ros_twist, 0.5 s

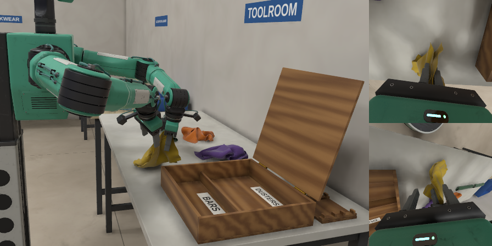R 410 -220 1010, 20 50 -84, -44 81 38, 63. L 493 -138 946, -12 19 -97, -28 -95 -15, 9. Base. Camera 175 -1433 1378, 28 93 -24, 96 -28 4

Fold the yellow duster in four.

right_twist: {linear: {x: 0.045, y: -0.006, z: 0.069}, angular: {x: -0.06, y: -0.35, z: 0.51}}
right_gripper: {position: 0.072}
left_twist: {linear: {x: 0.003, y: 0.055, z: 0.099}, angular: {x: -0.47, y: 0.05, z: -0.46}}
left_gripper: {position: 0.008}
cmd_vel: {linear: {x: 0.000, y: 0.000}, angular: {z: 0.000}}
